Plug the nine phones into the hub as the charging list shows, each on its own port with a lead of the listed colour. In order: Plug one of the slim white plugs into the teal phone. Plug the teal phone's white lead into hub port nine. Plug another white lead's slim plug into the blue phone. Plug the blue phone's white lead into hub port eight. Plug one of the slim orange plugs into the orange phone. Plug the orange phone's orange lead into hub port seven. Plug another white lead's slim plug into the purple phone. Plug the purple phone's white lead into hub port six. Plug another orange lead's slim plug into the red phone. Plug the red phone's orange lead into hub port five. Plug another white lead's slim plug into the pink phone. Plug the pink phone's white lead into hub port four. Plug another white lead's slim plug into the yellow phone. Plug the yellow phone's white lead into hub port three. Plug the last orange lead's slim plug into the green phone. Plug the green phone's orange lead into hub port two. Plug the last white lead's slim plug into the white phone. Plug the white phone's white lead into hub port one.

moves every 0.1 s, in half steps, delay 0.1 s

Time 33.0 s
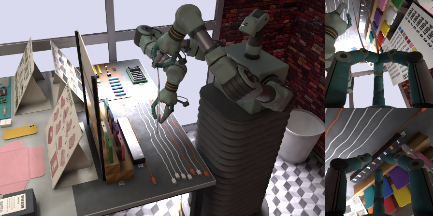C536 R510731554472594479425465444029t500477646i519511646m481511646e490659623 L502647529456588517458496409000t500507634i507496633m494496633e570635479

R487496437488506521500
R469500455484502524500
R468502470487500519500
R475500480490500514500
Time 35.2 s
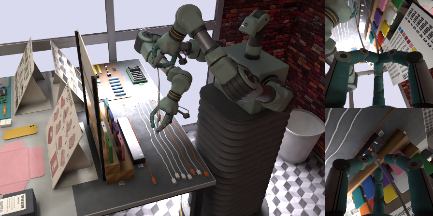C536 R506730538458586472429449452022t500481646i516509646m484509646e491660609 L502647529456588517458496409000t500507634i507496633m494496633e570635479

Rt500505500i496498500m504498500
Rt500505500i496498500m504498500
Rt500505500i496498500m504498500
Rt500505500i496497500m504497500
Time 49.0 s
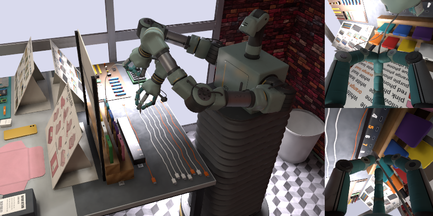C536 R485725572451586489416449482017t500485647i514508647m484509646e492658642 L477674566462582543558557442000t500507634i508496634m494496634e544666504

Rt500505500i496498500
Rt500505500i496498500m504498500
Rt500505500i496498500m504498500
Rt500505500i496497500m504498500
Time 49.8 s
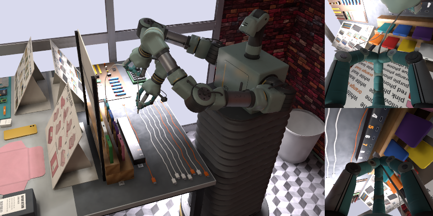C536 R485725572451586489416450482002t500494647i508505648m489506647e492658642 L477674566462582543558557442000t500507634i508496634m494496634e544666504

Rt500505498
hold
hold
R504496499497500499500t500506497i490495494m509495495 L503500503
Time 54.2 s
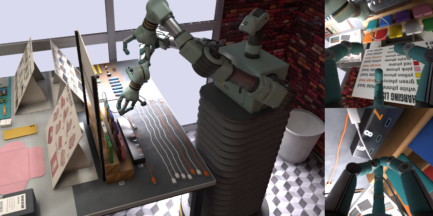C536 R460752594457589482417454469000t500496646i508504647m492504646e501683671 L482657566465593513544529415062t500538641i534481641m466480640e551637520

hold
hold
hold
hold
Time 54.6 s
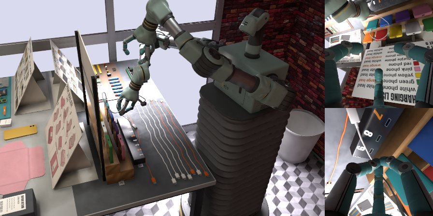C536 R460752594457589482417454469000t500496646i508504647m492504646e501683671 L482657566465593513544529415062t500538641i534481641m466480640e551637520

hold
R502498499497502497500
R502496499492506494500
R500496500486512488500
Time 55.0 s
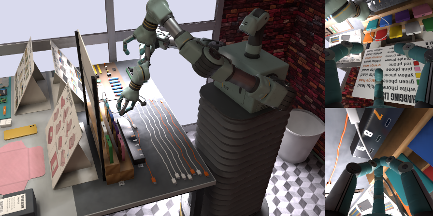C536 R460752594458589481417454470000t500496646i508504647m492504646e501683672 L482657566465593513544529415062t500538641i534481641m466480640e551637520

R501494502480516481500
R501494502476520478500
R501494502476520476500
R499494503474522477500
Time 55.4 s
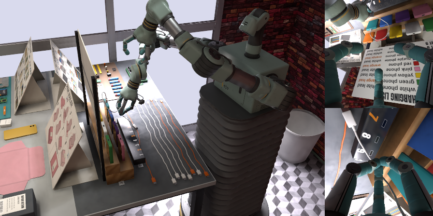C536 R460752594465590475410460482000t500496646i508504647m492504646e502683674 L482657566465593513544529415062t500538641i534481641m466480640e551637520

R499494503473522475500
R499494503473522475500
R501494502473522475500
R501496502473522475500
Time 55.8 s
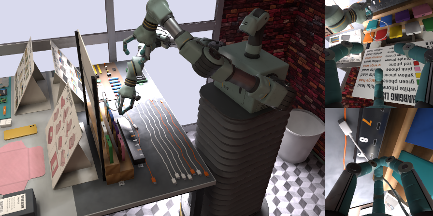C536 R460751594474590466404472498000t500496646i508504647m492504646e504684677 L482657566465593513544529415062t500538641i534481641m466480640e551637520

R501496502474522477500
R501494502474520477500
R501494502476520476500
R501496502479516479500
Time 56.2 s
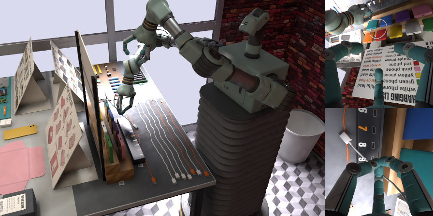C536 R460751594481588457402484511000t500496646i508504647m492504646e506684679 L482657566465593513544529415062t500538641i534481641m466480640e551637520

R501496502485514484500
hold
hold
R504496499
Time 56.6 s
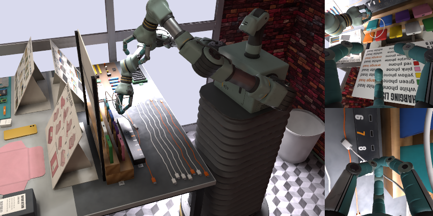C536 R459751595486585450402495520000t500496646i508504647m492504646e507685681 L482657566465593513544529415062t500538641i534481641m466480640e551637520

hold
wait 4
R508494504
R516490510
R525482520
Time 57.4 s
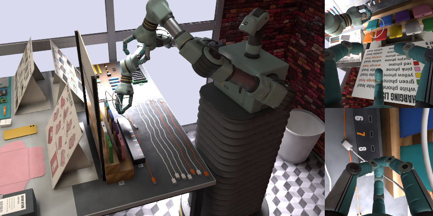C536 R460751595486585450402496520000t500496646i508504647m492504646e507685681 L482657566465593513544529415062t500538641i534481641m466480640e551637520

R532476528
R535472533
R538472534
R537470532500498500500t500501498i494497495m504498497
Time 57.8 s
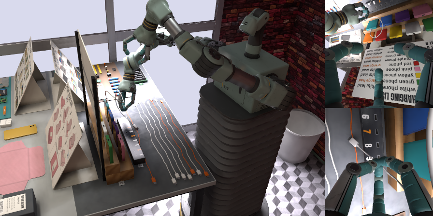C536 R463748599486585450402495520000t500496646i508504647m492504646e511684686 L482657566465593513544529415062t500538641i534481641m466480640e551637520

R535468531503494503500t500489500i504503498m495503499
R530464528509486508500t500484500i511507499m489507500
R528462529515476514500t500483501i511507500m489507501
R526454530521464521500
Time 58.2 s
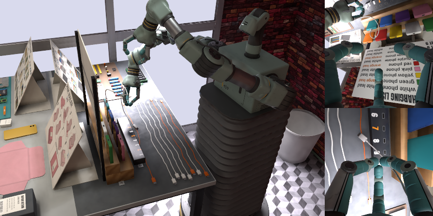C536 R469743604486586451402493516015t500484646i513508645m486508645e517682692 L482657566465593513544529415062t500538641i534481641m466480640e551637520

R525448532525456526500
R525442534528452529500
R525438534530450530500
R526436536530450530500
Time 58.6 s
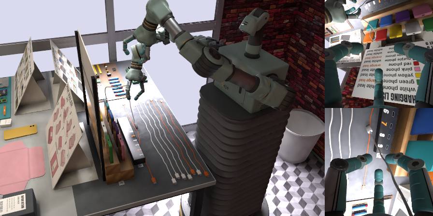C536 R472737609484589458402480495029t500477646i519511646m480511646e519680694 L482657566465593513544529415062t500538641i534481641m466480640e551637520

R528438535530450530500
R528440535530452530500
R525442532530454528500
R523448528527458525500
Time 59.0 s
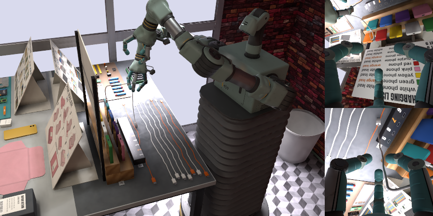C536 R476726616478592469414466462030t500477646i519511646m480511646e523678697 L482657566465593513544529415062t500538641i534481641m466480640e551637520

R518454524521464521500
R516466518515474516500
R512476511512482511500
R508486506
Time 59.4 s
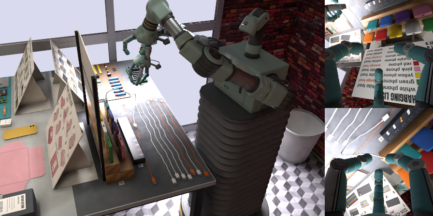C536 R478720620473593474426463444030t500477646i519511646m480511646e524677698 L482657566465593513544529415062t500538641i534481641m466480640e551637520

hold
hold
hold
hold
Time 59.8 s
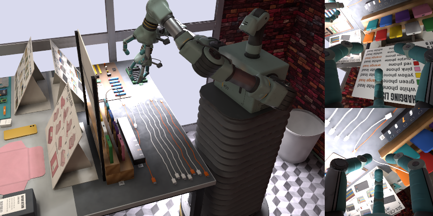C536 R479719621472593476430463440030t500477646i519511646m480511646e524677698 L482657566465593513544529415062t500538641i534481641m466480640e551637520

hold
hold
hold
hold
B499497500
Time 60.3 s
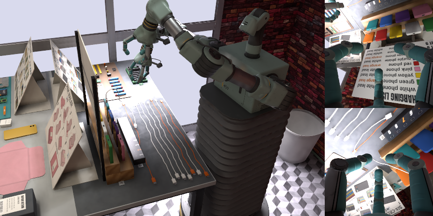C536 R479719621472593476430463440030t500477646i519511646m480511646e524677698 L482657566465593513544529415062t500538641i534481641m466480640e551637520

B498491500
B497482500
B496472499
B494464499
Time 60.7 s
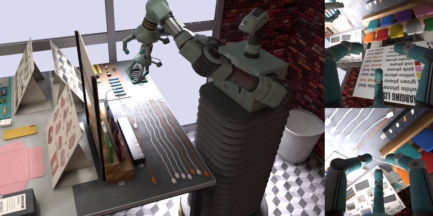C536 R478718625471593476430463439030t500477646i519511646m480511646e522677705 L481657570465593514544529415062t500538641i534481641m466480640e548637528

B493457499
B492451499
B491447499
B490445499
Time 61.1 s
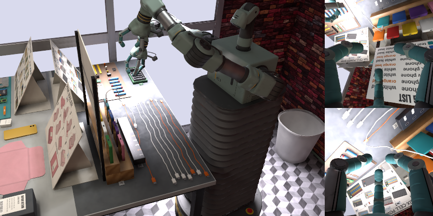C536 R472719642471593476429463440030t500477646i519511646m480511646e518677719 L475657588465593513544529415062t500538641i534481641m466480640e543637542

B490445499
B491446499
B491448499
B492452499
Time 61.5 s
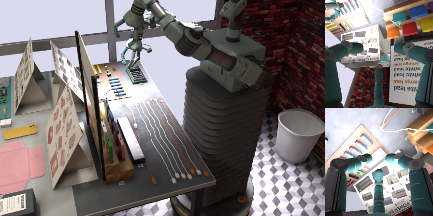C536 R464719668471593476429463440030t500477646i519511646m480511646e508677747 L466657614465593513543529415062t500538641i534481641m466480640e534637569

B493457499
B494464499
B495473499
B497482499
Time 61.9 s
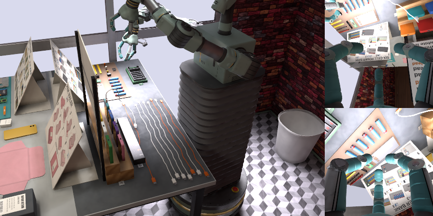C536 R458719684471593476429463440030t500477646i519511646m480511646e504677759 L461657629465593513543528414062t500538641i534481641m466480640e529637581

L508496491 B499491500
hold
hold
hold
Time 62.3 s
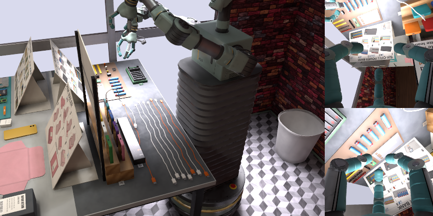C536 R457719688471593476429463440030t500477646i519511646m480511646e502677764 L459657633465593513543529414062t500538641i534481641m466480640e528637586

hold
hold
hold
hold
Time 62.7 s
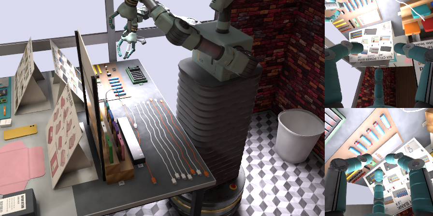C536 R457719688471593476429463440030t500477646i519511646m480511646e503677765 L459657634465593513543529414062t500538641i534481641m466480640e528637587

hold
hold
hold
hold
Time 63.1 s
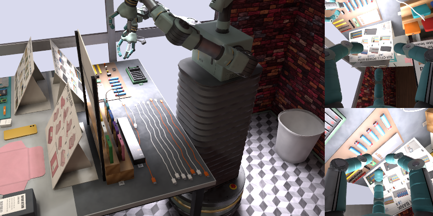C536 R457719688471593476429463440030t500477646i519511646m480511646e503677764 L459657633465593514543529414062t500538641i534481641m466480640e528637586

hold
hold
L508506498t500497497i495503493m506503493
L509518495499502498500t500487491i489506492m511506492
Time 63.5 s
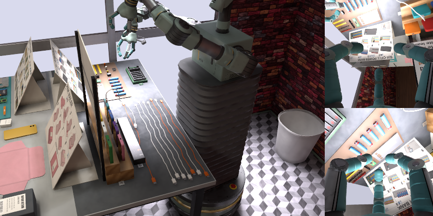C536 R457719688471593476429463440030t500477646i519511646m480511646e503677764 L459657633465593513543529414062t500538641i534481641m466480640e528637587

L515540493497506497500t500488492i490506493m510506493
L519562492497508497500i491505497m509506497
L525590492494512495500i490506499m510506499
L531614491492514494500i495503500m504503500
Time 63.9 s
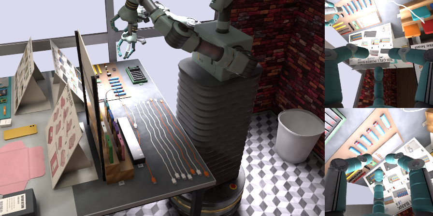C536 R457719688471593476429463440030t500477646i519511646m480511646e503677764 L461662633467593513541527413037t500526633i523487633m477487633e526641583

L536634487491516490500t500498500i496502500m504502500
L541646485491518490500t500495500i497502500m503502500
L544654486490518488500t500495500
L542656487490520488500t500495500
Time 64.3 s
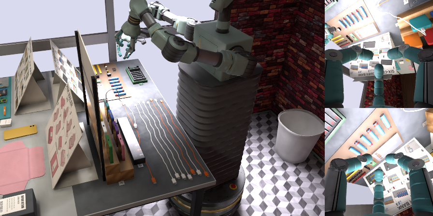C536 R457719688471593476429463440030t500477646i519511646m480511646e503677764 L466685631472595511534521408024t500523633i516491633m484491632e523657571

L538658486490520488500t500496500e489612470
L531660486490520488500t500499499i498501499m502501499e493610477
L519660488489524485500t500498498i495503497m505503497e492604494
L509662487488526481500t500499499i499501499m501500499
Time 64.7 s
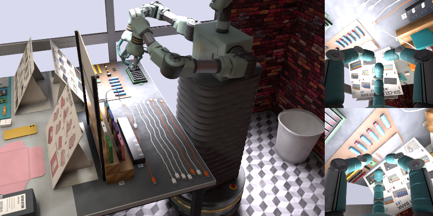C536 R457719688471593476429463440030t500477646i519511646m480511646e503677764 L471711629479597508525514404019t500519632i514492632m486492632e521675567

L495660489487530477500t500497499i497501498m503501498
L484660490487532477500t500499501i502498502m497498502
L478652490487530477500
L479640492490526480500
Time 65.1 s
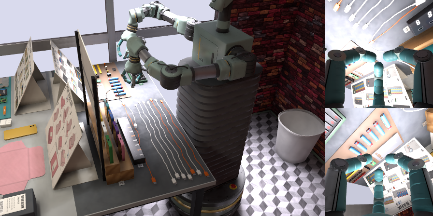C536 R457719688471593476429463440030t500477646i519511646m480511646e503677765 L470737627492600504510505401015t500517632i513492631m487492631e520687572

L486622494
L494602495496508495500i501500500
L499574496497504499500
L503550497
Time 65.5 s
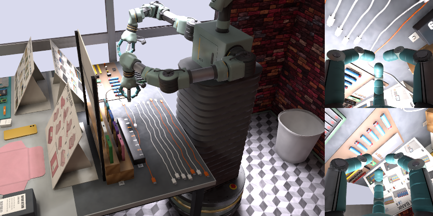C536 R457719688471593476429463440030t500477646i519511646m480511646e503677764 L468756626500600500501500400018t500517632i514491633m485491632e520696577

L504528499
hold
hold
L502498499
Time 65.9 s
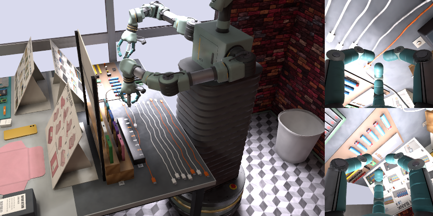C536 R457719688471593476429463440030t500477646i519511646m480511646e503677764 L468761626500600500501500400018t500517632i515492633m485491632e520698578

hold
hold
L504504499
L504514501
L506530500
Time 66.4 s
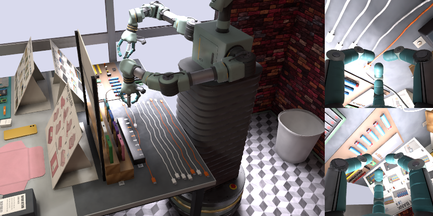C536 R457719688471593476429463440030t500477646i519511646m480511646e503677764 L468762626500600500501500400018t500517632i515492633m485491632e520699578

L508544500
L508550500
L506550500
L504540501
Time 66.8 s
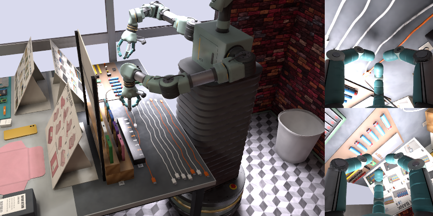C536 R457719688471593476429463440030t500477646i519511646m480511646e503677764 L468770626500600500501500400018t500517632i515492633m485491632e521703579

L504530501
L504516499
hold
hold
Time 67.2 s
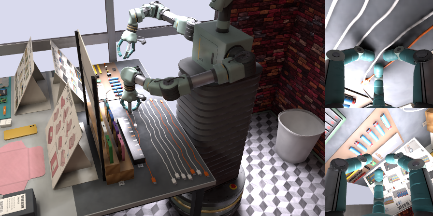C536 R457719688471593476429463440030t500477646i519511646m480511646e503677764 L469774626500600500501500400018t500517632i515492632m485491632e522706580

L504500499t500496500i497502500m503502500
Lt500495500i496502500m504503500
hold
Lt500496500i496502500m504502500
Lt500496500i496502500m504502500
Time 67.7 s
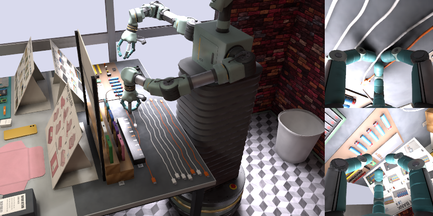C536 R457719688471593476429463440030t500477646i519511646m480511646e503677764 L469774626500600500501500400009t500512632i511494632m489494632e522706580

hold
Lt500496501i496502501m504502501
Lt500496501i496502501m504502501
Lt500495500i496503500m504502500
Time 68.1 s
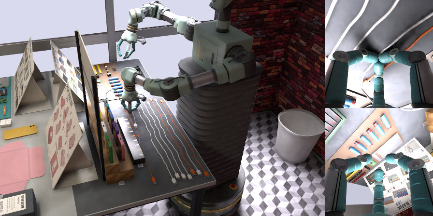C536 R457719688471593476429463440030t500477646i519511646m480511646e503677764 L469774626500600500501500400002t500509633i508495633m492495633e522706580

Lt500499499i495503499m505503499
Lt500497498i497503497m504502497
Lt500494496i493505494m508505494
Lt500490493i489507490m512506490
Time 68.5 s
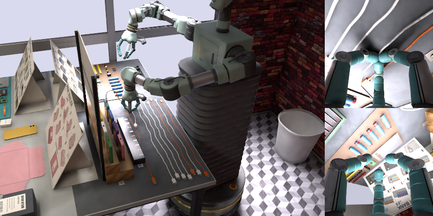C536 R457719688471593476429463440030t500477646i519511646m480511646e503677764 L469774626500600500501500400001t500508634i507496634m493496634e522706580

Lt500490493i488507490m513507490
hold
Li488507490m512507490
hold
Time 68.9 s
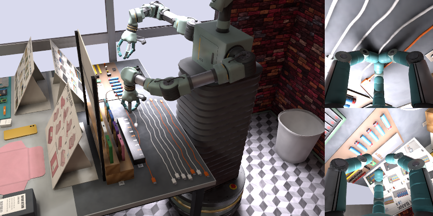C536 R457719688471593476429463440030t500477646i519511646m480511646e503677764 L469774626500600500501500400000t500507633i507496633m493496633e522706580

hold
L504492499
L504482499
L504462499503496501500
L506442500505490503500
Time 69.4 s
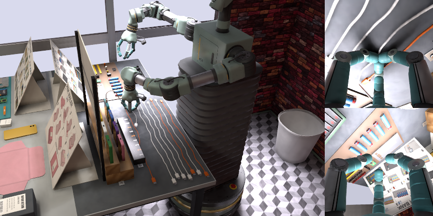C536 R457719688471593476429463440030t500477646i519511646m480511646e503677764 L469772626500600500501500400000t500507633i507496633m493496633e522705579

L508420500510484505500
L510406499513480507500
L510396499515476508500
L513392500516476510500e503468457
